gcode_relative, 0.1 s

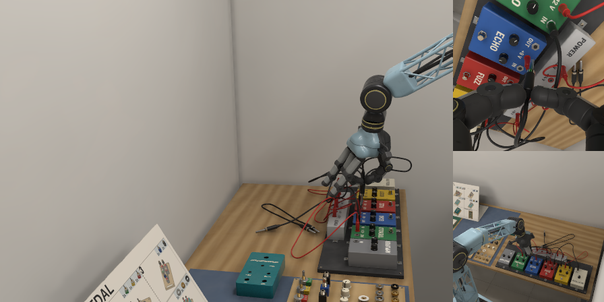R 549 -81 168, 15 -19 -97, 79 61 1, 4, tips 0 -15 159, 30 107 171, 0 13 161, -30 103 174. Base. Camera 241 1500 722, 41 -87 -27, -91 -41 -5

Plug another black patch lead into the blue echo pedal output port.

G91 G1 X0.2 Y0.1 Z-8.2 A0.0 B0.0 C0.0 S0.0
